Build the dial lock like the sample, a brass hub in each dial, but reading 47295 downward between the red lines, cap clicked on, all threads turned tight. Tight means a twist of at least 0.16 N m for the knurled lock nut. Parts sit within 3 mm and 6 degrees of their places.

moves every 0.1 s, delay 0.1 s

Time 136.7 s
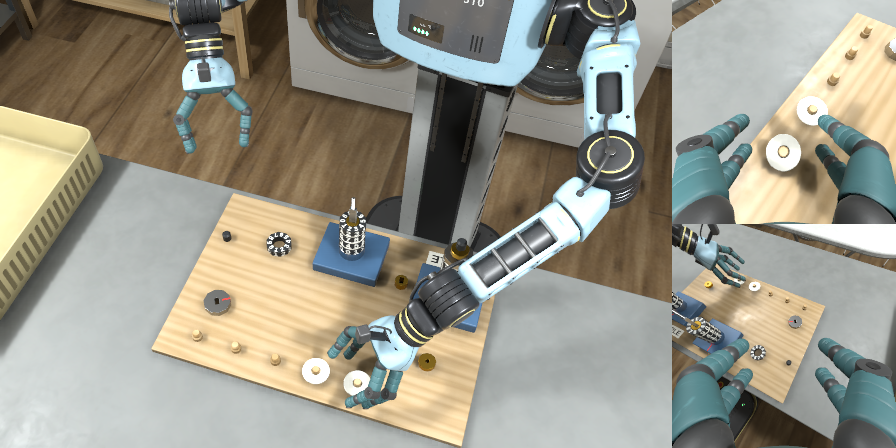C552 R451711454511576435402500483071t519456631i519544631m481544631r481456631e439709555 L509760373438576478467500595067t519541631i519458631m481457631r481542631e602694428

L501511501t500489500i500512500m500511500r500488500
L501509501t500490500i500511500m500512500r500488500
Lt500495499i500507499m500507499r500493499
Lt500484496i500523494m500524494r500477494
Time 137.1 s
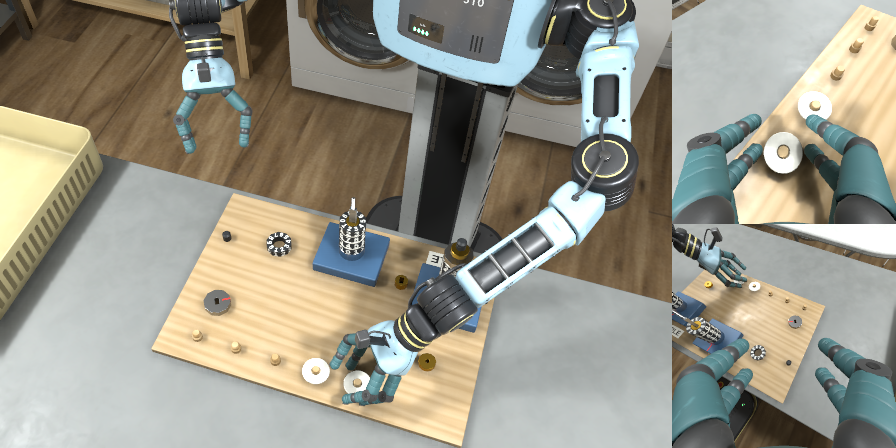C552 R451711454511576435402500483071t519456631i519544631m481544631r481456631e439709555 L509763373438575478467500595043t519529631i519470631m481469631r481530631e601696428

Lt500496499i500506499m500507499r500493499
Lt500490497i500516495m500518495r500482495
Lt500507502i500491502m500500501r500500501
Lm500501500
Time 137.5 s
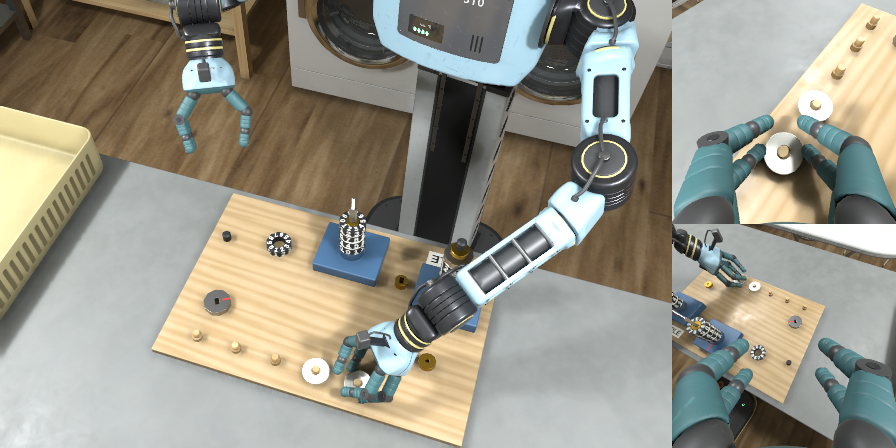C552 R452711454511576435402500483071t519456631i519544631m481544631r481456631e439709555 L509764373438575478467500594020t519520629i519484628m481473631r481527631e601696428

L501495501t500507502r500499500
L501489502
L500480505500499500500
L499471510500497500500
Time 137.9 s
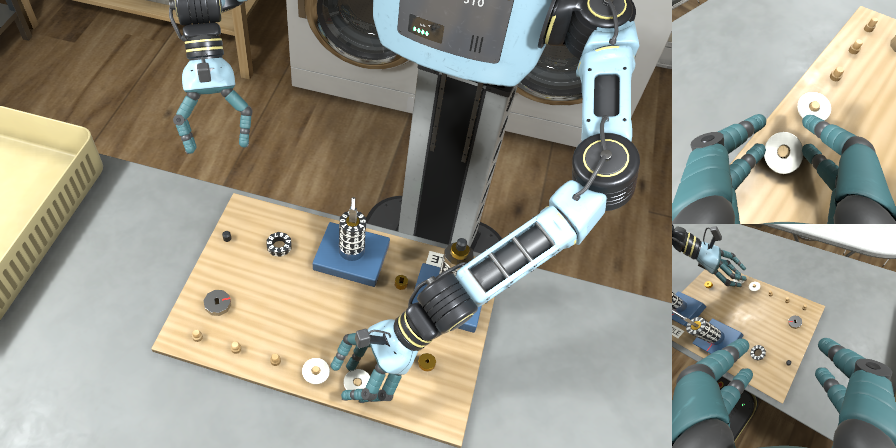C552 R451711454511576435402500483071t519456631i519544631m481544631r481456631e439709555 L509762373438576478467500594037t519527631i519474631m481471631r481529631e601696428

L498462521500495500500r500497499
L497456531500492500500m500503499
L496454540500491500500r500496499
L496453545501489500500e509454501
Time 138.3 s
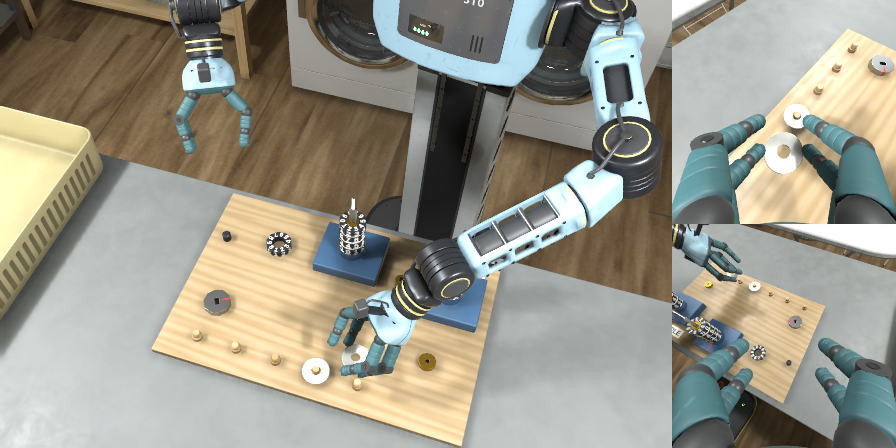C552 R452711454511576435402500483071t519456631i519544631m481544631r481456631e439709555 L507749380440575474461501592038t519527631i519473631m481471631r481528631e606685426

L497455548501489500500m500504500r500496500
L498456550501488500500
L499459551500487500500
L500460553500485500500
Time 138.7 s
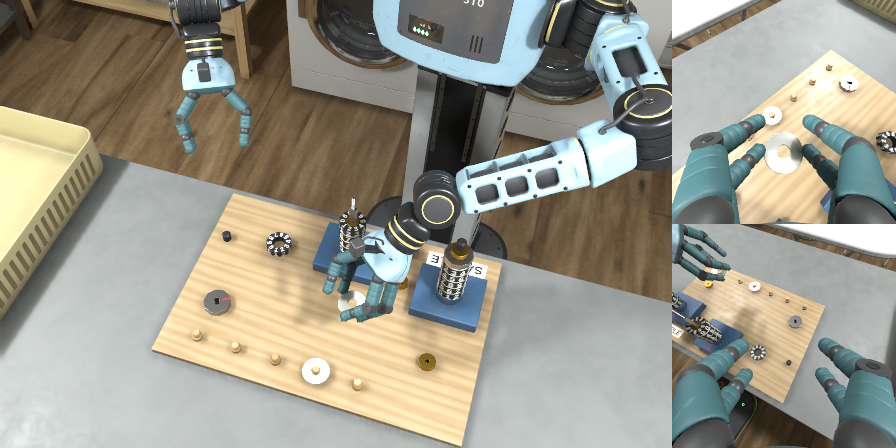C552 R451711454511576435402500483071t519456631i519544631m481544631r481456631e439709555 L506734396444575466448500586038t519527631i519473631m481472631r481528631e609671427

L501462554500484500500m500505499r500495499
L502465556500484500500
L502470558500483500500e479475509
L503477560501483500500m500505499e472476511
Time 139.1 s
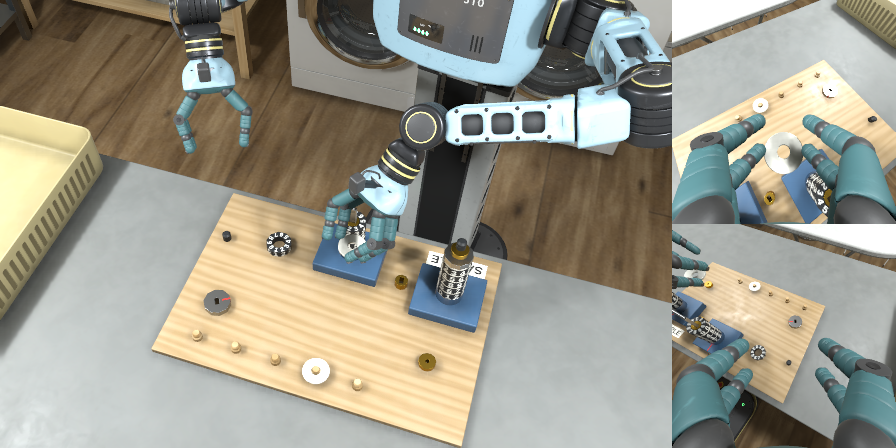C552 R451711454511576435402500483071t519456631i519544631m481544631r481456631e439709555 L506721414451575456433500575038t519527631i519473631m481472631r481528631e608662429

L504488556501483500500r500495499
L504499548500485500500m500506499
L503509533500489499500r500494499
L502515519
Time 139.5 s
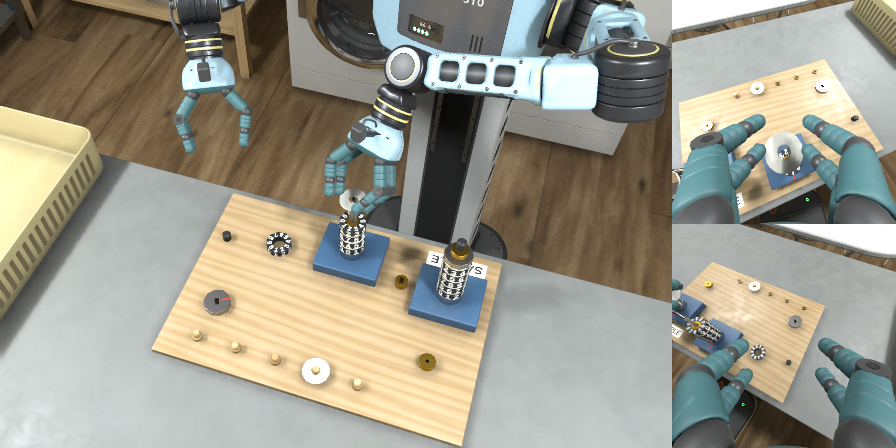C552 R451711454511576435402500483071t519456631i519544631m481544631r481456631e439709555 L507717432460575447420500560038t519527631i519473631m481472631r481528631e598655432

L502517508501497500500
L502516503
L502513502r500494498
L502511501
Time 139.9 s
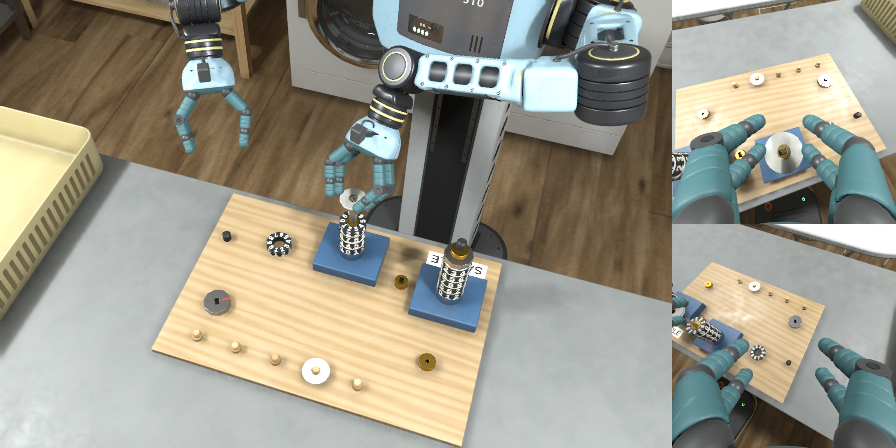C552 R451711454511576435402500483071t519456631i519544631m481544631r481456631e439709555 L507723435462575446418499557038t519527631i519473631m481472631r481528631e593657433

L501508501r500493498
L501505500m500507498
hold
L502501500
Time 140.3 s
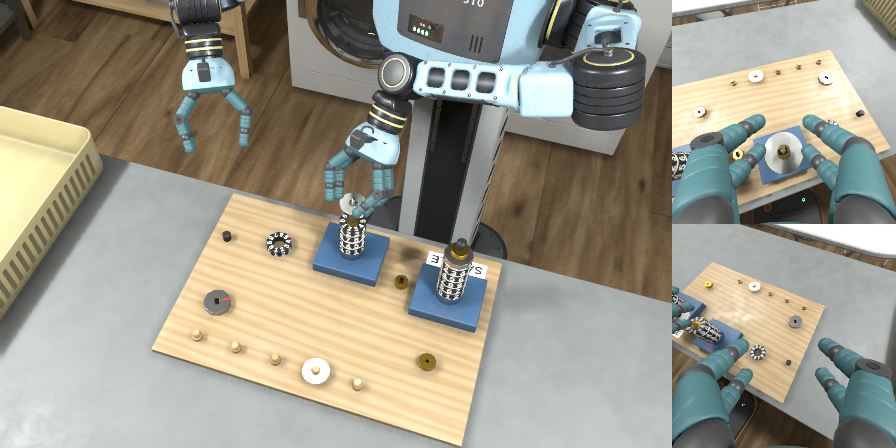C552 R451711454511575435402500483071t519456631i519544631m481544631r481456631e439709555 L507726435462575446418499557038t519527631i519473631m481472631r481528631e592658432

Lm500507499r500493499
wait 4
Lm500508499r500492499
hold
hold
L501501500
L501502500m500508498
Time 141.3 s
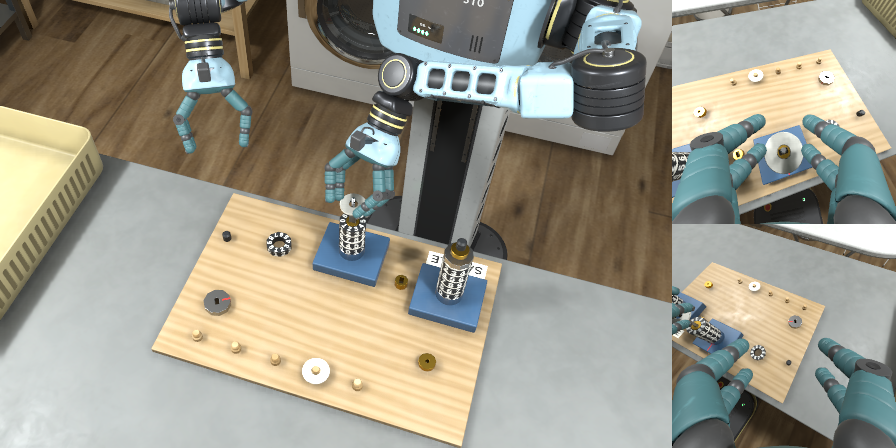C552 R451711454511576435402500483071t519456631i519544631m481544631r481456631e439709555 L507726435462575446418499557038t519527631i519473631m481472631r481528631e592659432

L501503500
L501503500r500491498
L501503500
L501502499
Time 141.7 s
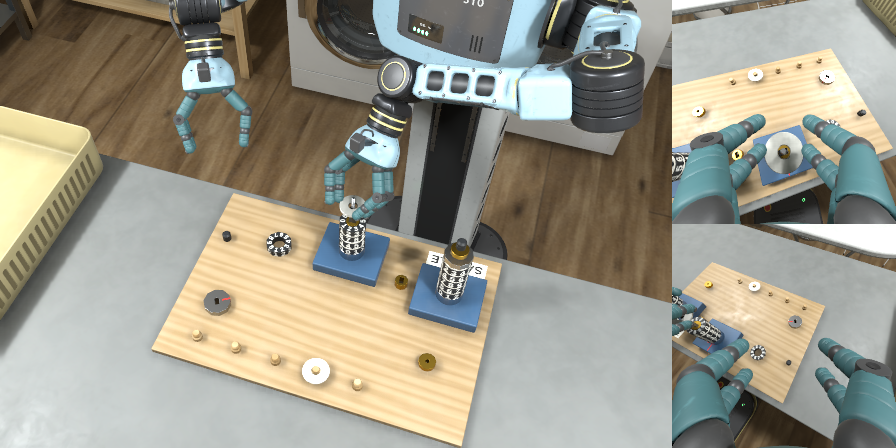C552 R451711454511576435402500483071t519456631i519544631m481544631r481456631e439709555 L507727435462575446418499557038t519527631i519473631m481473631r481528631e592659432

L502501500
L503500500
L503500501
L502500502
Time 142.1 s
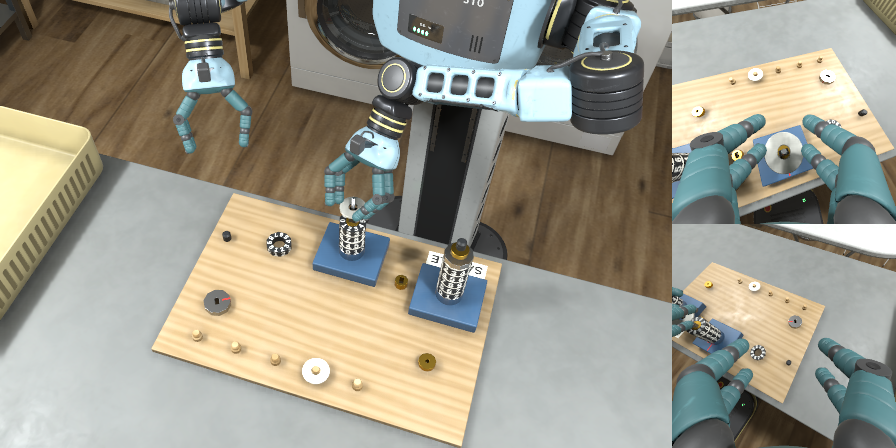C552 R451711454511576435402500483071t519456631i519544631m481544631r481456631e439709555 L507728435462575446418499557038t519527631i519473631m481473631r481528631e592659432

L501501502
L500501502r500490498
L500501500
L501501500
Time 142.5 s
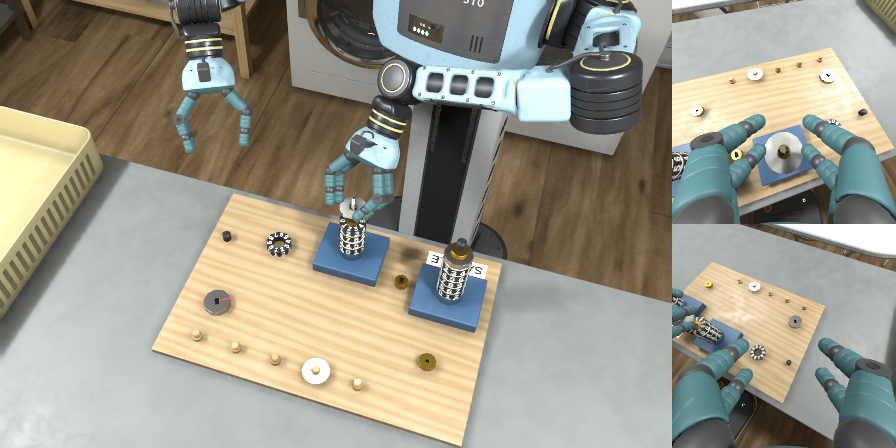C552 R451711454511576435402500483071t519456631i519544631m481544631r481456631e439709555 L507728435462575446418499557038t519527631i519473631m481472631r481527631e591660432

L502501500m500509498
hold
hold
hold
L501504500
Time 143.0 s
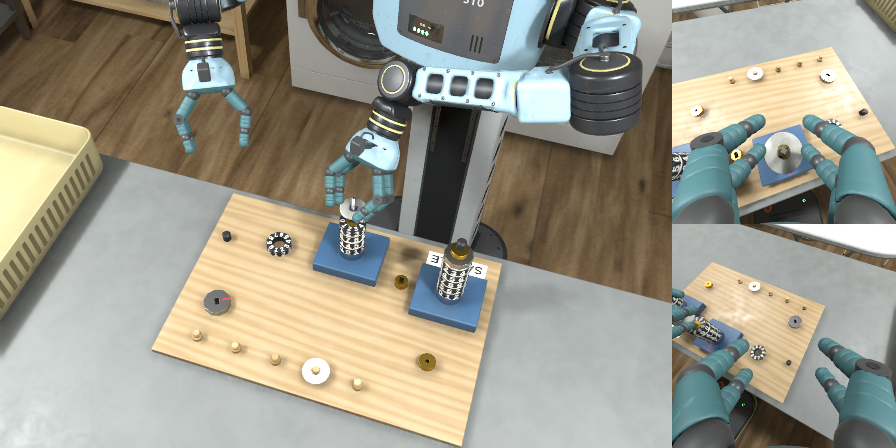C552 R451711454511576435402500483071t519456631i519544631m481544631r481456631e439709555 L507729435462575446418499557038t519527631i519473631m481472631r481527631e591660432

L501509501
L501515501r500490497
L501517501m500510497
L502515500
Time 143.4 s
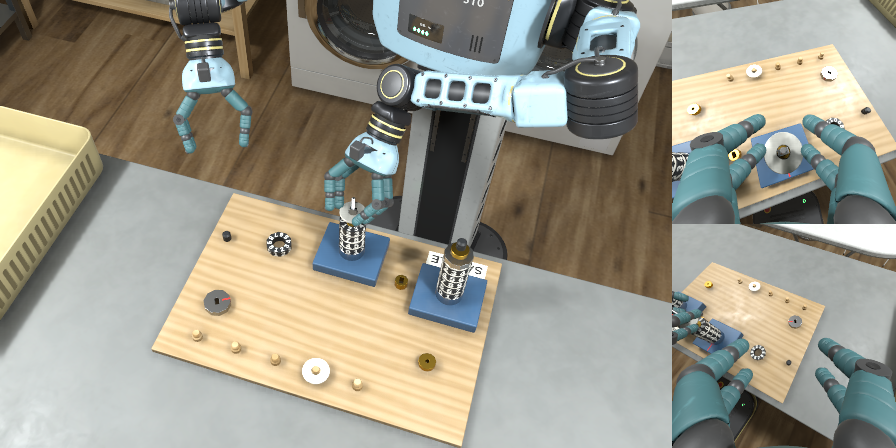C552 R451711454511576435402500483071t519456631i519544631m481544631r481456631e439709555 L507732435462575446418499557038t519527631i519473631m481472631r481527631e591661432

L502510500
L502505500m500510498
Lr500490498
hold
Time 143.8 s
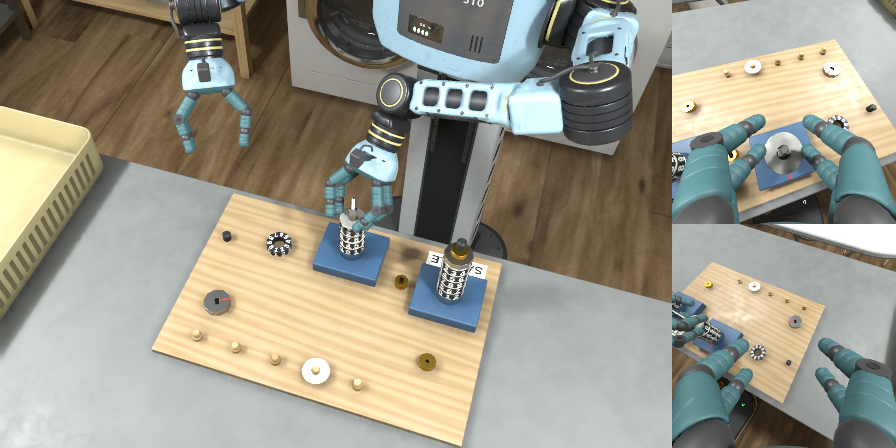C552 R451711454511576435402500483071t519456631i519544631m481544631r481456631e439709555 L507736435462575446418499557038t519527631i519473631m481473631r481527631e589664431

hold
Lt500513500i500488500m500497499r500503499
Lt500514500i500486500m500493500r500508500
Lm500490500r500510500
L502499502m500490500r500510500
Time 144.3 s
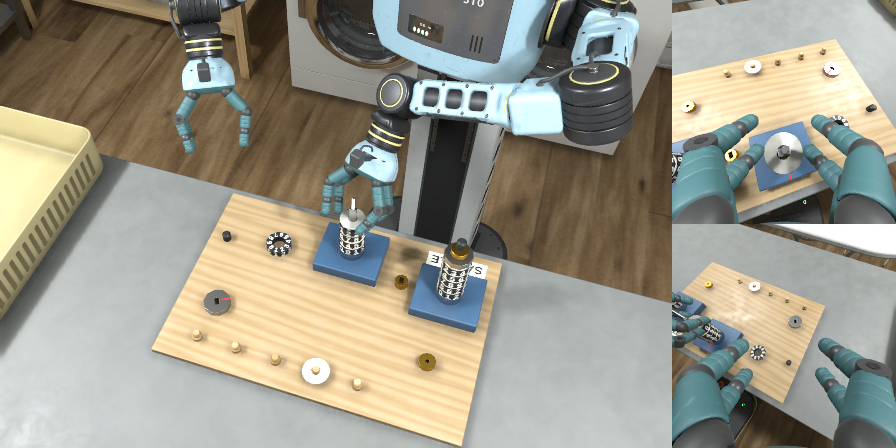C552 R451711454511576435402500483071t519456631i519544631m481544631r481456631e439709555 L507736435462575446418499557059t519538631i519463631m481469630r481531631e589664431

L504496505500500499500i500497500m500492500r500508500
L508493511500498499500e498492503
L515489518502494498500
L524487525504489498500
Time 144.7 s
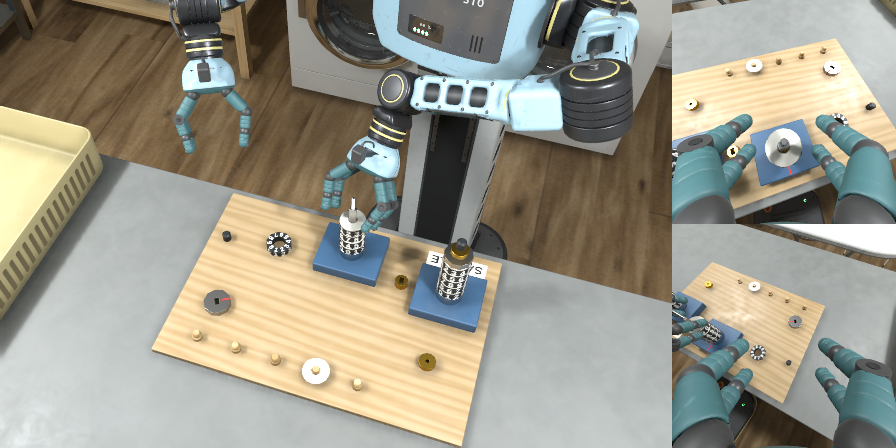C552 R451711454511576435402500483071t519456631i519544631m481544631r481456631e439709555 L508735437464576446417500556065t519541631i519459631m481460631r481540631e589663432

L538488523506484497500
L551494517507481496500
L556506498508480496500
L552517479508480496500
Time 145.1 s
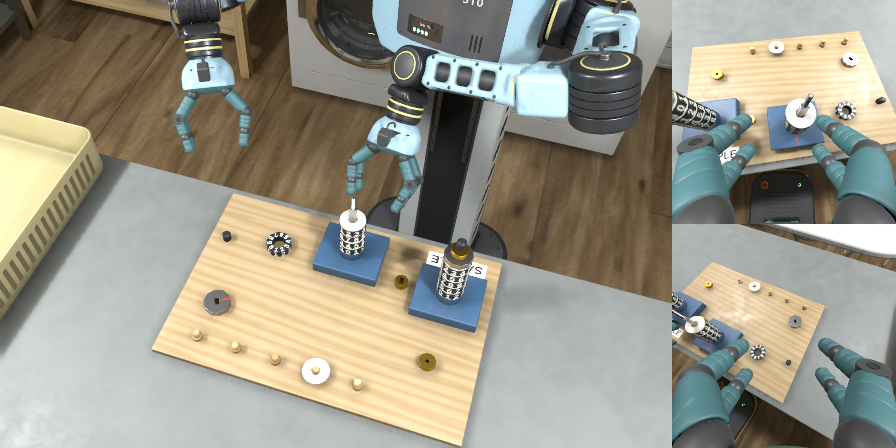C552 R451711454512575435402500483071t519456631i519544631m481544631r481456631e439709555 L521732444476581446408499540065t519541631i519459631m481460631r481541631e591660432

L535531464508481497500
L518541459508482497500
L503545463506484498500e498525494
R500500501 L495542471505487498500e491522496
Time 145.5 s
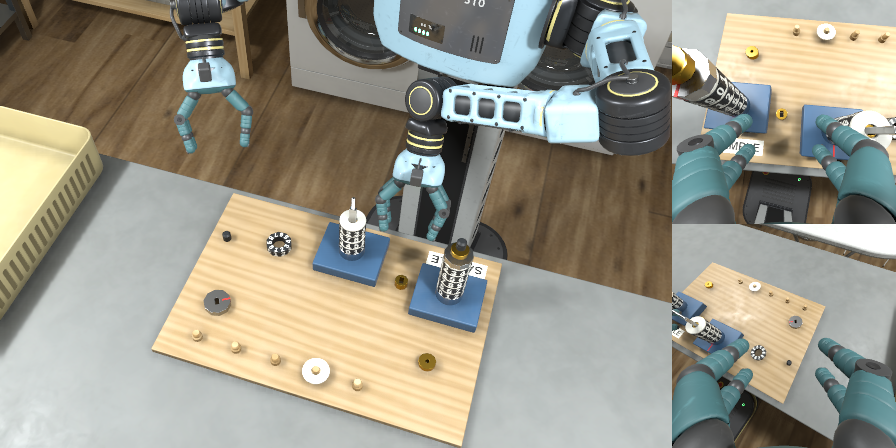C552 R452711454511576435402500483071t519456631i519544631m481544631r481456631e439709555 L533742433490586450402499519065t519541631i519459631m481460631r481541631e601665429

L494532481503491499500e490516498
L497523489
L499515495
L501511499
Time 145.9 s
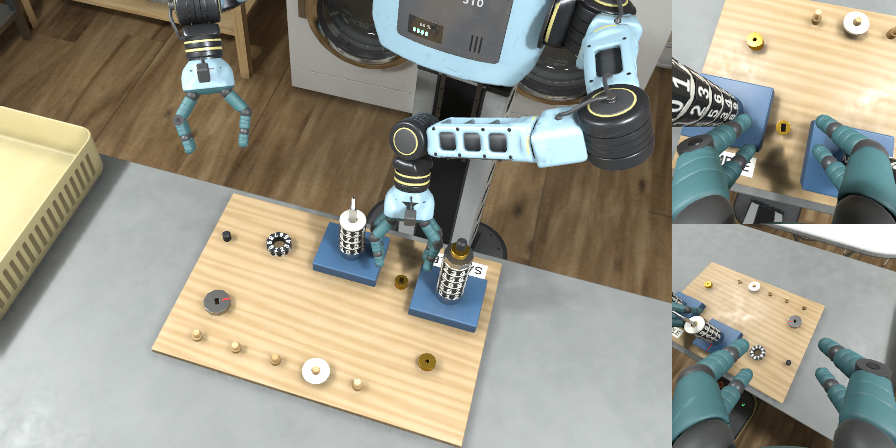C552 R451712454511575435402500483071t519456631i519544631m481544631r481456631e439709555 L531754426496588453400501509065t519541631i519459631m481460631r481541631e598672428

L501508500500500501500
L501506500
L501504500
L501503501
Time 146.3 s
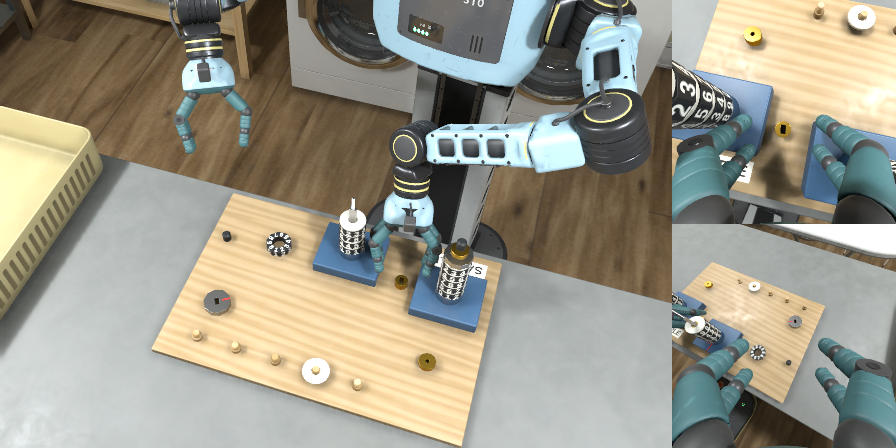C552 R451711454511576435402500483071t519456631i519544631m481544631r481456631e439709555 L531757426496588453400500509065t519541631i519459631m481460631r481541631e597674428

hold
hold
hold
Lt500494500i500506500m500506500r500494500
Lt500488500i500512500m500512500r500487500
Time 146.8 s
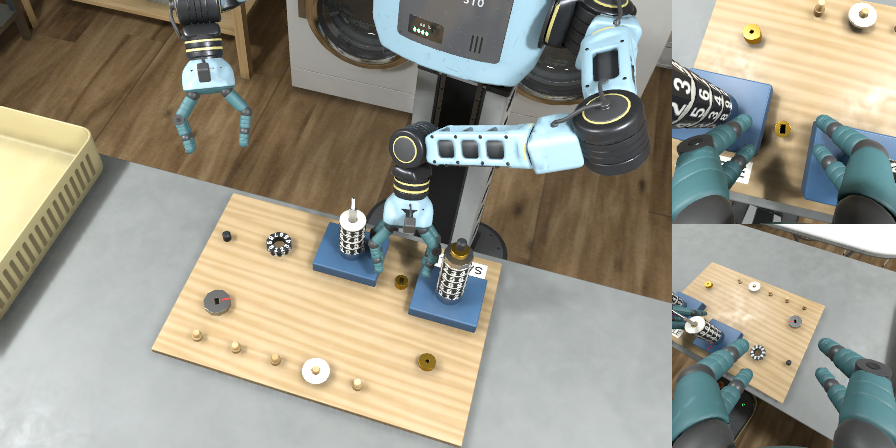C552 R451711454511575435402500483071t519456631i519544631m481544631r481456631e439709555 L531757426496588453400500509065t519541631i519459631m481460631r481541631e597674427

Lt500488500i500512500m500512500
Lt500488500i500512500m500512500r500488500
Lt500488500i500512500m500512500r500488500
Lt500488500i500512500m500511500r500488500
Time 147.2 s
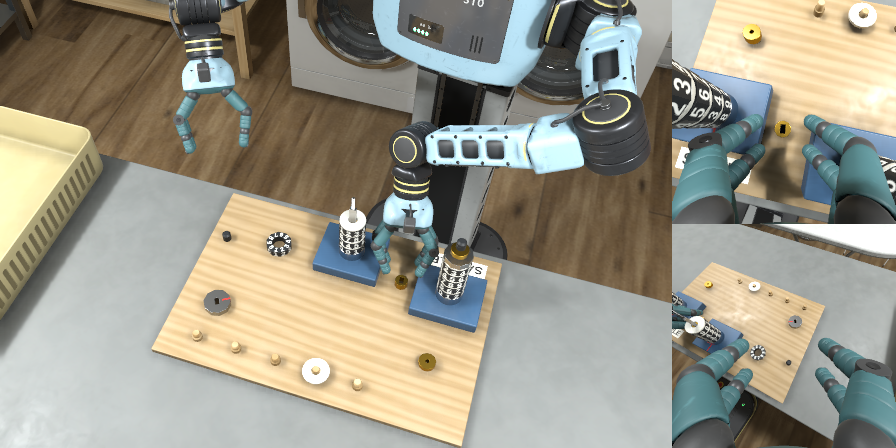C552 R451711454511576435402500483071t519456631i519544631m481544631r481456631e439709555 L531757426496588453400500509038t519526631i519472631m481472631r481527631e597674427

Lt500490500i500512500m500511500r500488500
Lt500495500i500505500m500504500r500495500
Lt500497500i500505500m500504500r500495500
Lt500498499i500503499r500497499
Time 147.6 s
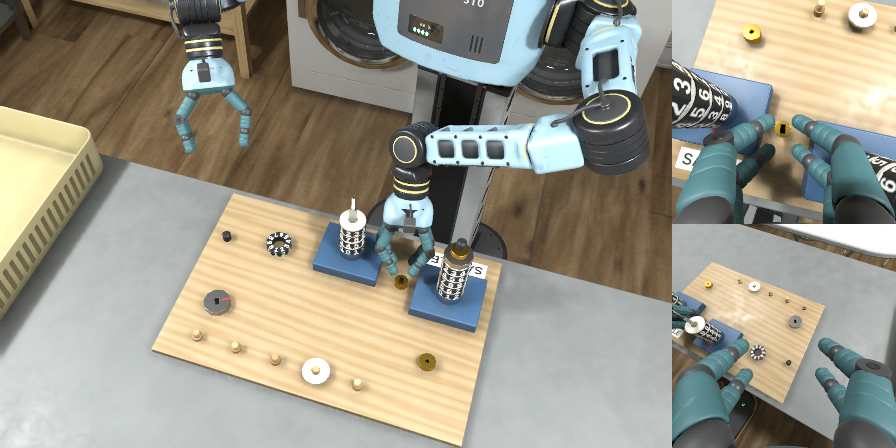C552 R451711454511576435402500483071t519456631i519544631m481544631r481456631e439709555 L531757426496588453400500509016t519515631i519483631m481483631r481516631e597674427

Lt500492497i500511496m500511496r500489496
Lt500498499i500503499m500502499r500497499
Lt500495498i500509497m500508497r500492497
L502501501t500504502i500496502m500497502r500504502
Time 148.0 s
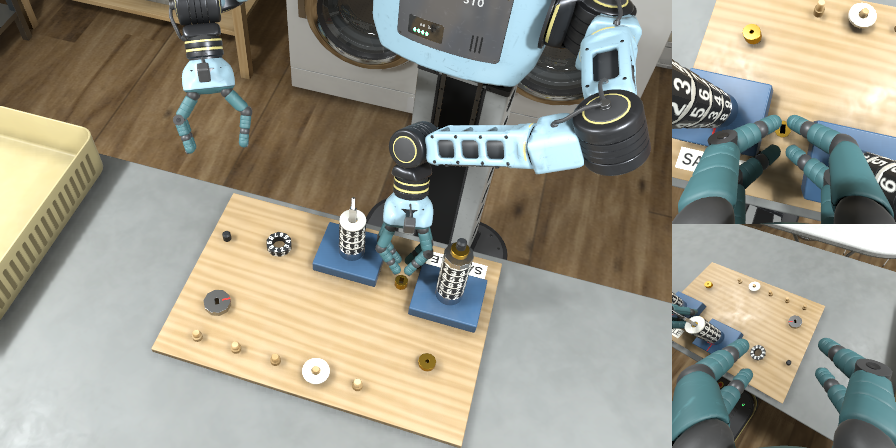C552 R451711454511576435402500483071t519456631i519544631m481544631r481456631e439709555 L531757426496588453400500509005t519511629i519490629m481488629r481510629e597674427

hold
hold
Lm500498501
L501501500
